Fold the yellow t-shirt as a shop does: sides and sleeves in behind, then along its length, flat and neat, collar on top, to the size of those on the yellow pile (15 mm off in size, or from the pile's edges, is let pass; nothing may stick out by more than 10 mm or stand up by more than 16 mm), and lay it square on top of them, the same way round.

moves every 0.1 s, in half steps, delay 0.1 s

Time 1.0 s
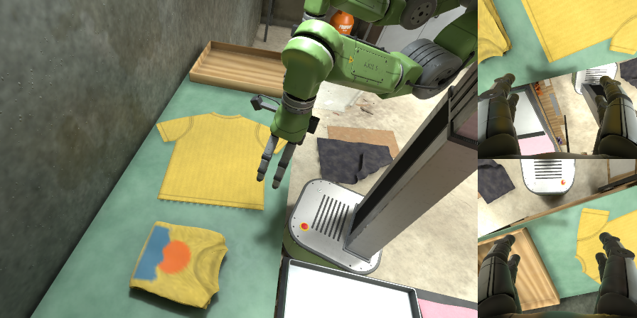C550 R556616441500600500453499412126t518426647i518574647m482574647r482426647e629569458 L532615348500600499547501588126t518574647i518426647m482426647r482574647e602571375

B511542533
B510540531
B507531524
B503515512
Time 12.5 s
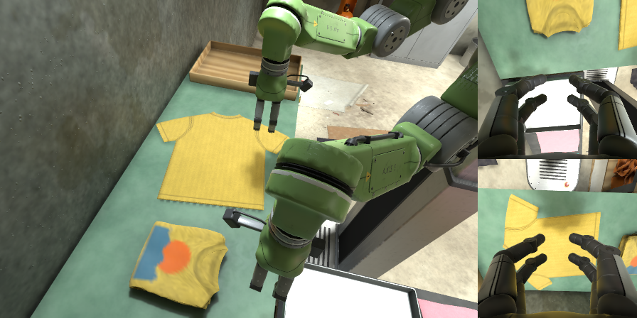C550 R525617382501600500484500401036t518474647i518526646m482526646r482474646e592569416 L522617288501600500534500594034t518525647i518475647m482475647r482525647e585573328

R504504506500496500500 L489506493500506500500
R505506508500494502500 L483508487500508500500
R505506510500492502500 L479510485500508502500
R505508514500490500500 L475512486500510502500
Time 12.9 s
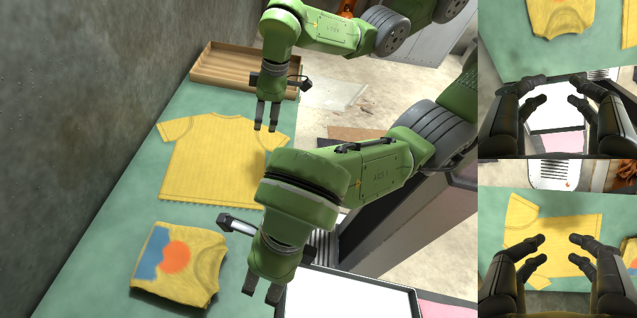C550 R525618383500600500487500401036t518474647i518526646m482526646r482474646e593570416 L519619286501600500538499592034t518525647i518475647m482475647r482525647e583573327

R505510516500488500500 L471514486498514502500
R507512516500488500500 L467514488498516500500
R509514517500486500500 L463516491500518500500
R509516519500484500500 L462518497500520502500
